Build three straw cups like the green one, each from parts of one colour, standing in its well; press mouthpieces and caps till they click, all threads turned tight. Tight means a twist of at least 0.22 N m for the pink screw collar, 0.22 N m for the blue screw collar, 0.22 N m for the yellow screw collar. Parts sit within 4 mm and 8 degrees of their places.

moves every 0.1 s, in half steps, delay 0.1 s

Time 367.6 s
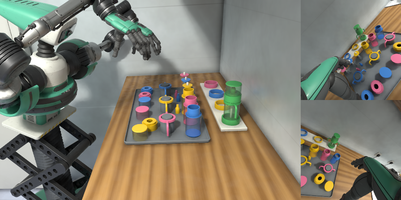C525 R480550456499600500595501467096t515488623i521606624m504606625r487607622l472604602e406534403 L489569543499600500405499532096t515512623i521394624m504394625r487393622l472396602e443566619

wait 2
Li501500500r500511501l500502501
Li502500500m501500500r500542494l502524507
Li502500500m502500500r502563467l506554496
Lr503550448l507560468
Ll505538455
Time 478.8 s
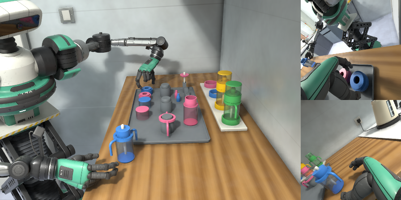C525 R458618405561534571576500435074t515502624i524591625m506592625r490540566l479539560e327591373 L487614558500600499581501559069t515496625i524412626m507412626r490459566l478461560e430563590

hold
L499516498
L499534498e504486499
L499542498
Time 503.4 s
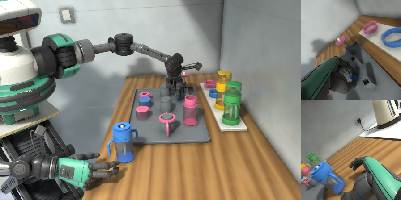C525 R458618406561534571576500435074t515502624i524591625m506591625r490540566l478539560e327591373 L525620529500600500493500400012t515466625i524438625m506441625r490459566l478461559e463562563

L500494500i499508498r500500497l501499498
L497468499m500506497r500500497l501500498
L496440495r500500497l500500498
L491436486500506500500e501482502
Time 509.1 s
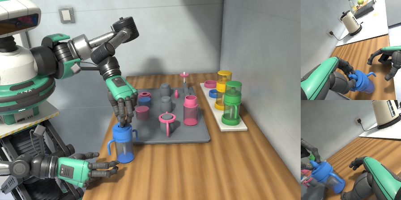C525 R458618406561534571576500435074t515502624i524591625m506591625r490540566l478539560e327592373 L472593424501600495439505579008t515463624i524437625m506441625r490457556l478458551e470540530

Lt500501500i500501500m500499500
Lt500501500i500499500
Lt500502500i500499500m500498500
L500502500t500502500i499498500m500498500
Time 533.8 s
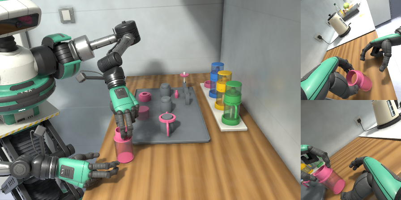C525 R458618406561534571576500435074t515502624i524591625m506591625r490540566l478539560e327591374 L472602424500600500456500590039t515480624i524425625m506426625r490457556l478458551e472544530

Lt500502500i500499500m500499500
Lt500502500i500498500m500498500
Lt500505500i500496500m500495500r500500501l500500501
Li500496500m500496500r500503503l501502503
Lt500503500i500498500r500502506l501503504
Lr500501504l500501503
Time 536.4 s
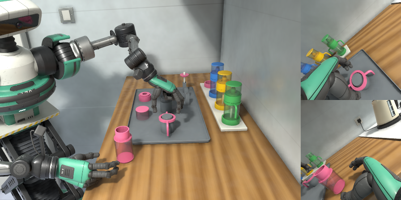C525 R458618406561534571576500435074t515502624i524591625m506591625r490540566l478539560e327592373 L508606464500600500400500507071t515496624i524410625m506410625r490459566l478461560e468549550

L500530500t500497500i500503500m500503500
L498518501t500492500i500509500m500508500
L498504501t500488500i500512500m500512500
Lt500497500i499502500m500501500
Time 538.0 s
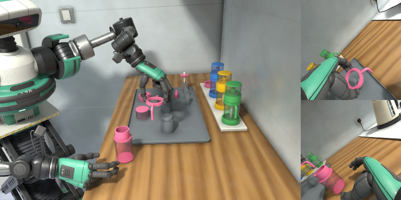C525 R458618406561534571576500435074t515502624i524591625m506591625r490540566l478539560e327592373 L496588451500600500405500530056t515489624i524418625m506419625r490459558l479460553e468541544

L429472424500540500500r499499499l500499499
L432478427500540500500e500474454
L439488434498538501500
L449504445498532501500
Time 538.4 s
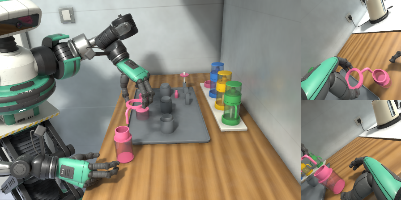C525 R458618406561534571576500435074t515502624i524591625m506591625r490540566l478539560e327592373 L481583434501600501418500557056t515489624i524418625m506419625r490458557l478459551e469536534

L459524459499524503500
L474538473498514501500
L484546484
L491550492e504510486
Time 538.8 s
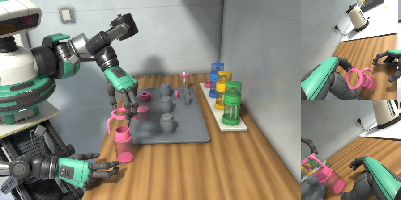C525 R458618406561534571576500435074t515502624i524591625m506591625r490540566l478539560e327592373 L472587425500600500430500571056t515489624i524418625m506419625r490458557l478459551e469537527

L494546496e504510494
L497528499e503508497
Le500500500
hold
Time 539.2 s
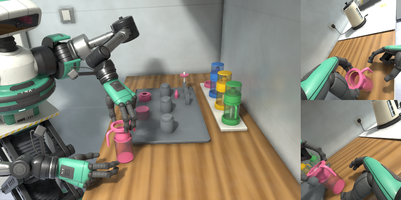C525 R458618406561534571576500435074t515502624i524591625m506591625r490540566l478539560e327592373 L471596423500600500430500571056t515489624i524418625m506419625r490458557l478459551e470539525

hold
L503502501
L504506501
L504508501
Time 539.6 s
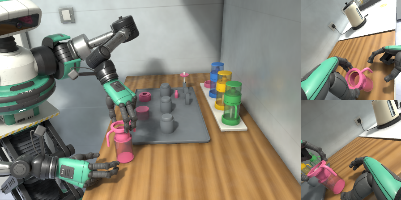C525 R458618406561534571576500435074t515502624i524591625m506591625r490540566l478539560e327592373 L471596423500600500430501571056t515489624i524418625m506419625r490458557l478459551e470539525

L502508499
L500510500
L498508501
L498504501
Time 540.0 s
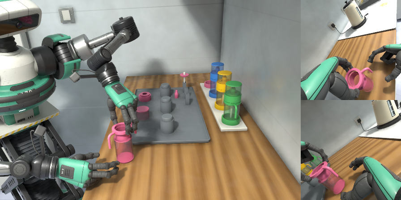C525 R458618406561534571576500435074t515502624i524591625m506591625r490540566l478539560e327592373 L472598423500600500430500571056t515489624i524418625m506419625r490458557l478459551e471539525

hold
L500500500
hold
L500502500
L500514500
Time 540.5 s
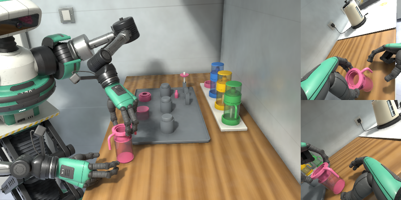C525 R458618406561534571576500435074t515502624i524591625m506591625r490540566l478539560e327592373 L472599423500600500430501571056t515489624i524418625m506419625r490458557l478459551e471540525

L498526501
L498526501
L500518500t500485499i499508500m500506499r500499499l500499500
L500510500t500495500i500503500m500502500l500499500
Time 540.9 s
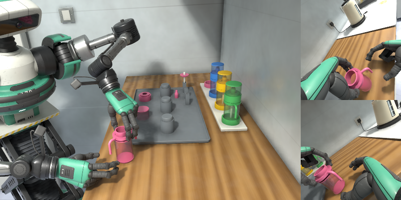C525 R458618406561534571576500435074t515502624i524591625m506591625r490540566l478539560e327592373 L472604423500600500430500571056t515489624i524418625m506419625r490458557l478459551e471541524

Lt500501500i500499500m500499500r500501500l500501500
Lm500499500r500501500l500501500
Lt500501500i500498500m500498500
Lt500502500i500498500m500498500
Lt500505500i500495500m500495500r500500502l501500501
Lt501504500i500496500r500501504l501502503
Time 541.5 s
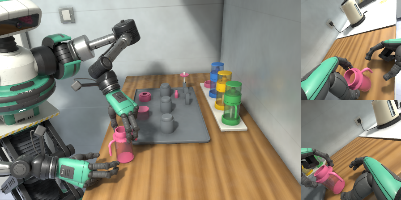C525 R458618406561534571576500435074t515502624i524591625m506591625r490540566l478539560e327592373 L472605423500600500430500571062t514492624i524415625m506416625r490458556l478459551e471542524

Lr500501503l501501505
Lr500501506
L500494500l500500502
L501466502t500499500r500500504l500500502
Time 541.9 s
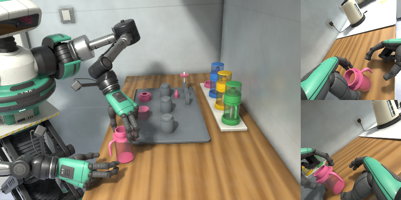C525 R458618406561534571576500435074t515502624i524591625m506591625r490540566l478539560e327592373 L472605423500600500430500571069t515495624i524411625m506412625r490460562l478460556e471542524

L502438508t500497500i500502500m500503500r500500503l501500503
L517444539500502500500t500492500i500508500m500508500l501500503e493488549
L534466573500506500500t500488500i500512500m500512500e492506585
L545486593501508502500t500489500i500512500m500512500e489526602
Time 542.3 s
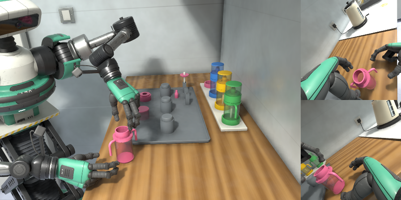C525 R458618405561534571576500435074t515502624i524591625m506591625r490540566l478539560e327592373 L474595429501600500431501572058t515490625i524417626m506417625r490460566l479461559e470540529

L547496600503506501500t500490500i499512500m500512500
L547500600502506499500t500490500i499513500m500512500
L547500598500508500500t500490500i500511500m500505500
L547500598500508500500t500491500i500506500m500506500
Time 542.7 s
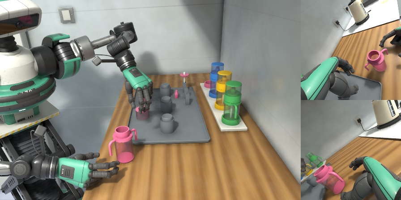C525 R458618406561534571576500435074t515502624i524591625m506591625r490540566l478539560e327591374 L484594450500600500434500576029t515477625i523433626m506433626r490460566l479461560e467547552

L547498600502506499500t500498499i500502499m500503499
L547498600502506499500t500493498i499505499m500507498r500500498l500500498
L548500598502506499500t499500500i500501500m500501500r500499500l500501500
L548500598502506499500t500494499i500503500m500502500r500500499l500500499
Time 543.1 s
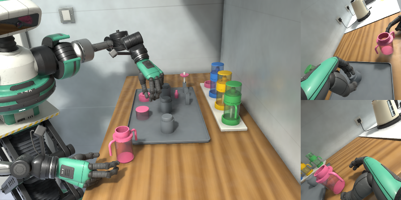C525 R458618406561534571576500435074t515502624i524591625m506591625r490540566l478539560e327591373 L494594471500600499439501579016t515469623i523439625m506439624r490460565l479461559e457559570

L547500598502506499500t500501501i501498500m500498501r500500501l500500501e453544543
L547500600502508499500t500497500i500501500m500501500e459544534
L547500600500508500500t500502501i500498501m500499501e462536527
L547498598500506500500i500499500m500499500e467532521
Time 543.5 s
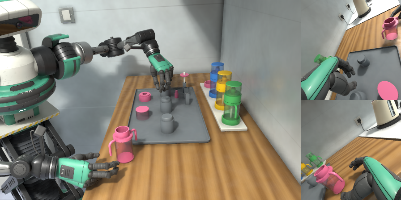C525 R458618406561534571576500435074t515502624i524591625m506591625r490540566l478539560e327592373 L504594493500600500443500582014t515468624i524439625m506438625r490460566l478461559e447569579

L547498598502506499500
L545500599503508501500
L547500598502508499500
L547500598502506499500e494510502
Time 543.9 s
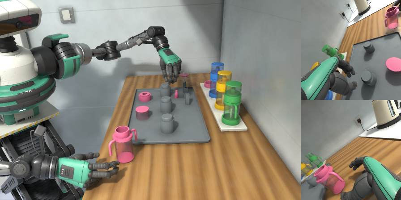C525 R458618406561534571576500435074t515502624i524591625m506591625r490540566l478539560e327592373 L514594514500600499447500585017t515469624i524438625m506437625r490460566l478461559e442574583

L547498598502506499500
L547498598502508499500
L547498598502508499500
L547500598500506500500
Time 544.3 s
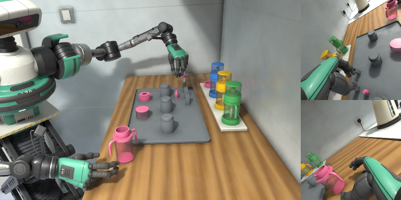C525 R458618406561534571576500435074t515502624i524591625m506591625r490540566l478539560e327592373 L525594535500600500452500588017t515469624i524438625m506437625r490460566l478461559e441574583

L545500595500506500500
L540500584502506499500
L532498567502504499500
L519498538502502499500
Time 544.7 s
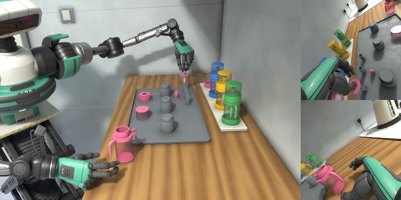C525 R458618406561534571576500435074t515502624i524591625m506591625r490540566l478539560e327592373 L534594555500600499456501590017t515469624i524438625m506437625r490460566l478461559e446569580

hold
hold
hold
L502512499
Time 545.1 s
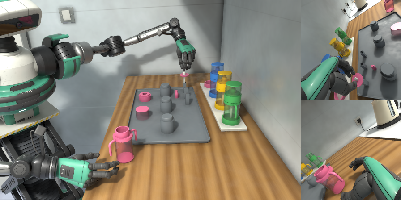C525 R458618406561534571576500435074t515502624i524591625m506591625r490540566l478539560e327592373 L535594558500600500456500590017t515469624i524438625m506437625r490460566l478461559e448567579

L504524499
L504530499
L502526499
L500516500
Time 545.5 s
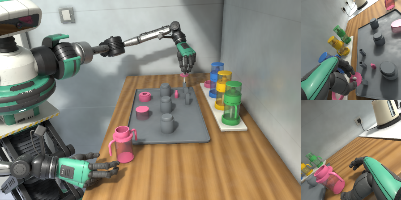C525 R458618406561534571576500435074t515502624i524591625m506591625r490540566l478539560e327592373 L536599557500600500456500590017t515469624i524438625m506437625r490460566l478461559e448568579

hold
hold
Lt500497500i500502500m500502500
Lt500494500i500504500m500504500
Lm500504500
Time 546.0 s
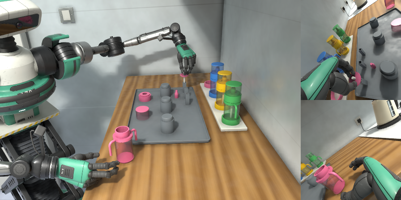C525 R458618406561534571576500435074t515502624i524591625m506591625r490540566l478539560e327592373 L536600557500600500456500590016t515469625i524438625m506437625r490460566l478461559e448568579

Lt500495500i500504500m500505500
Lt500497499i500501500m500501500
Lt500492497i499503499m500503498r500500498l501500499
Lt501488495i499505498m500505497r500500497l501500497
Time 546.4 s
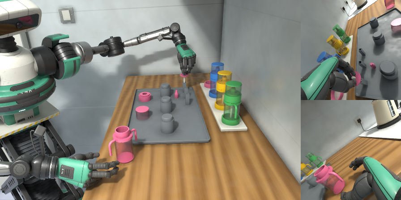C525 R458618406561534571576500435074t515502624i524591625m506591625r490540566l478539560e327592373 L536600557500600500456500590006t515463624i524442625m506442625r490460566l478461559e448568579

Lt501488496i499507498m500505498
L500494500t501494499i499505499m500502500r500500497l501500497
L500468500i499506498m500500501r500500497
L500438500t502494498r500500497l500500498
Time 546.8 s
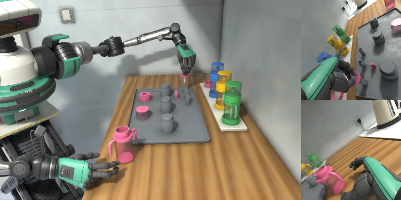C525 R458618406561534571576500435074t515502624i524591625m506591625r490540566l478539560e327592373 L536600557500600500456500590000t515459623i524442625m506446623r490460563l479461556e448568579

L497412499t502493498i499507498m500501500r500500497l500500498
L495404491
L481428462t502492498i498507498m500502499r500499497l500499498
L465460429t502491497i498508497l500499498e490516507
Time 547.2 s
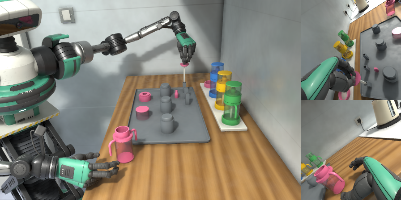C525 R458618406561534571576500435074t515502624i524591625m506591625r490540566l478539560e327592373 L536583557500600500456500590000t515460624i524443625m506446624r490460559l479461554e451564577

L457482411i498507498m500502499e483526512
L455488407t502494498i499506498m500501500r499499499l500499499e486522509
L455488405t502496499i499505499
L453492406t502498499i499504498m500499500r500498500l500499500
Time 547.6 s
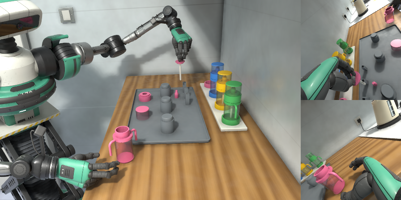C525 R458618406561534571576500435074t515502624i524591625m506591625r490540566l478539560e327592373 L528577540500600501456500590000t515459624i524442626m506446624r490459557l479460552e448567579

L453494406t502499500i499504499r500499501l500500501
L455490405t501499500m500498501r500500503l501501502
L455490405t501497499i499505498m500499500l501501503
L455490405t501496499l501500502
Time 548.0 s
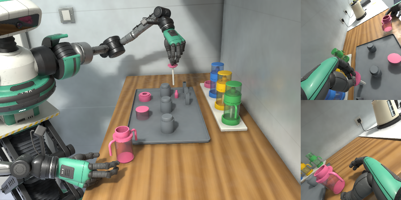C525 R458618406561534571576500435074t515502624i524591625m506591625r490540566l478539560e327592373 L518575519500600501456499590002t515461624i524443626m506446624r490458558l478459553e448568579

L453490406i499503499l500500501
L453490406m500500501
L455492407t502494498i499505499m500502500
L455490407i499506498r500500499l500500499
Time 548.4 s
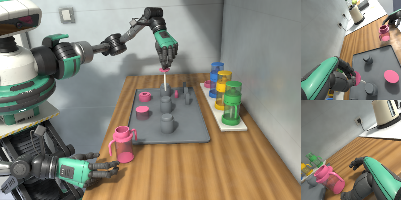C525 R458618406561534571576500435074t515502624i524591625m506591625r490540566l478539560e327592373 L508573499500600501456499590002t515461624i524442626m506445624r490458560l478460555e451564577

L455490407t501496499i499504499m500501500r500500498
L453490408t501497499r500500499
L453490406498502501500m500499500l501500500e527462460
L453490406t501497499r500500501l501500501e526456458
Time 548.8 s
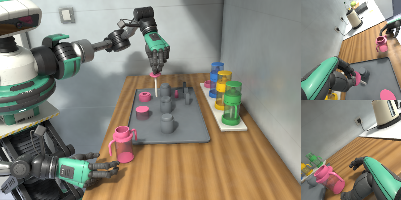C525 R458618406561534571576500435074t515502624i524591625m506591625r490540566l478539560e327592373 L498571479500600501456499590002t515461624i524443626m506446624r490458559l478460554e457558570

L453490408t501498500i500503499r500500502e526448450
L455492407r500501502l500500502
L455490405m500499501r500501502
L453490406t501498499i499502499r500501502l500501502
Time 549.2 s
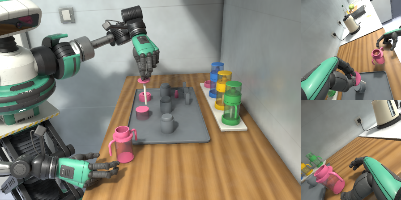C525 R458618406561534571576500435074t515502624i524591625m506591625r490540566l478539560e327592373 L488569459500600501457499590002t515462625i524443626m506445624r490459561l479460555e463547559

L453490408r500500502
L453490408e511454425
L454490410t500499500r500500501l501500501e506456422
L458492415t501497499i500503499e503462423
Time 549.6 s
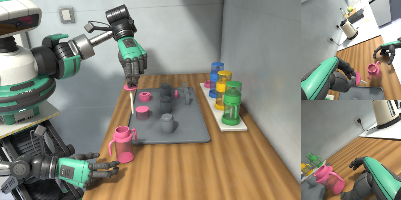C525 R458618406561534571576500435074t515502624i524591625m506591625r490540566l478539560e327592373 L478567439500600501456499590003t515462624i524443626m506444625r490459563l478461557e467537543

L469506436498500501500t501495499m500501499r500500499l500499500
L481522462l500499499
L491518484t501497499i499503499
L497506497r500500499
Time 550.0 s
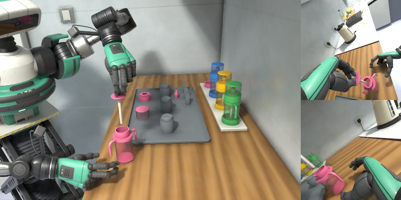C525 R458618406561534571576500435074t515502624i524591625m506591625r490540566l478539560e327592373 L471569424500600500456500590002t515461624i524443626m506445624r490459563l479460557e467532531

Lt501498499i499503499
Lt501497499i499504499
L501504502t501495499i499505499m500501500l500500499
L503530501t501493498i499505498r500499498l500500498
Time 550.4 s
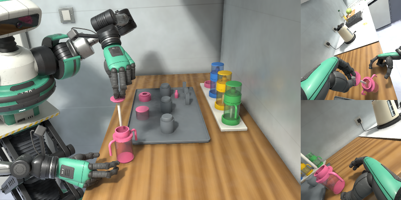C525 R458618406561534571576500435074t515502624i524591625m506591625r490540566l478539560e327592373 L471570424500600500456500590002t515461624i524443626m506445624r490459562l479460556e467532530

L503558501t501494498
L503582501498500501500t501496499i499504499r500499498l500500498e509524508
L501592502t501497499i499503499e508524506
L501580502i499504499l501500500
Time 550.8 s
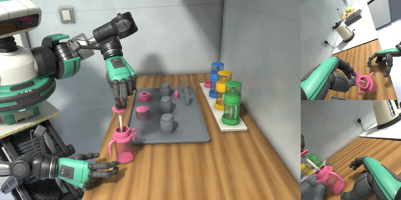C525 R458618406561534571576500435074t515502624i524591625m506591625r490540566l478539560e327592373 L471581424500600500456500590001t515461624i524443625m506446624r490458560l478460554e469536531

L500562500t502497499r500500501
L498542501i499503499m500499500l501500501
L498524501t501498499i500502499l500500501
L501510502t500499500i500501500m500499500l499500500
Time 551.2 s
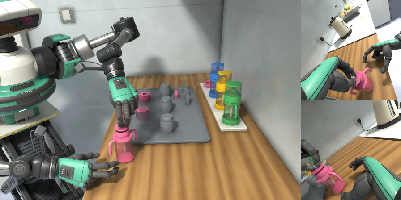C525 R458618406561534571576500435074t515502624i524591625m506591625r490540566l478539560e327592373 L471595424500600499456501590002t515461624i524443626m506446624r490458560l479460554e470540531

Lt499500500i500499500r500500499l500500499
Lt500501500m500499500
Lt500502500i500498500m500498500
Lt500503500i500497500m500497500
Lt500507500i500494500m500494500r500500501l500500501
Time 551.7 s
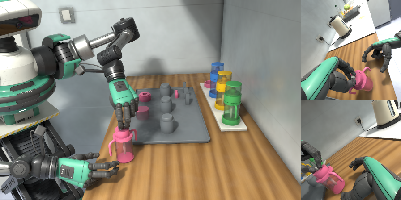C525 R458618406561534571576500435074t515502624i524591625m506591625r490540566l478539560e327592373 L471596424500600499456501590004t515462624i524442626m506444624r490458559l479460554e471541531

Lt500508501i500494500m500495501r500500502l500500503
Lt500508501i500495500m500496501r499500503
Lt500507501r499500503l500500503
Lt500505500i499500500r500500502
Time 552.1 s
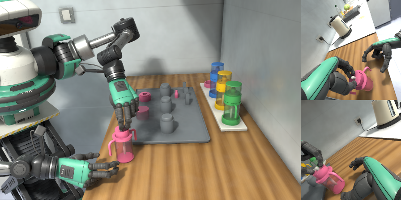C525 R458618406561534571576500435074t515502624i524591625m506591625r490540566l478539560e327592373 L471596424500600499456501590017t515469624i524435626m506438625r490458561l478460556e471541531

Li500501500m500499500r500500502l500500502e506520498
Lt500499500i500502500e513542500
Re500496500 Lt500497500e512554498
Lr500501501l501501501e510554499
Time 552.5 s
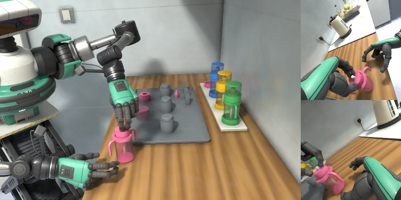C525 R458618406561534571576500435074t515502624i524591625m506591625r490540566l478539560e327592373 L471596424500600499457501590022t515473624i524436626m506437625r490458564l478460559e472545531

Le509556495
Lt500499500r500501501e507554496
Lr500501501e505556490
Le503554489
